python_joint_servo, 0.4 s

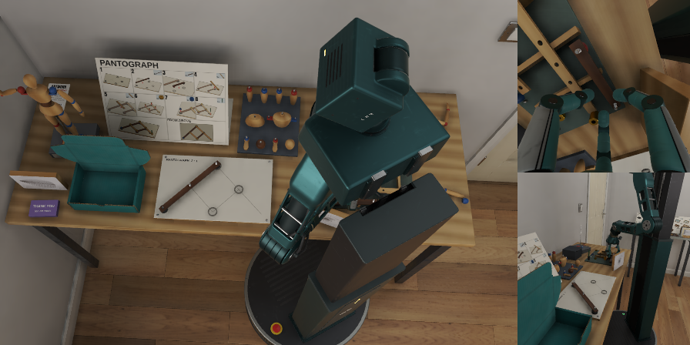R joints 70 -34 120 -17 -49 -152, 114 -163 861, 0 0 -100, 0 100 0, 35, tips 0 -26 152, 22 13 152, -22 13 152. Torso joints 812. Base. Camera -245 355 2328, 36 -19 -92, -48 -88 0
arm.servo_j([1.216, -0.589, 2.096, -0.301, -0.863, -2.662])
arm.gripper.move(0.035)
arm.move_thumb(0.000, -0.026, 0.152)
arm.move_index(0.022, 0.013, 0.152)
arm.move_middle(-0.022, 0.013, 0.152)
torso.move(0.812)
base.move(0.000, 0.000, 0.000)

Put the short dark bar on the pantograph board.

arm.servo_j([1.217, -0.589, 2.088, -0.303, -0.855, -2.657])
arm.move_thumb(0.000, -0.027, 0.153)
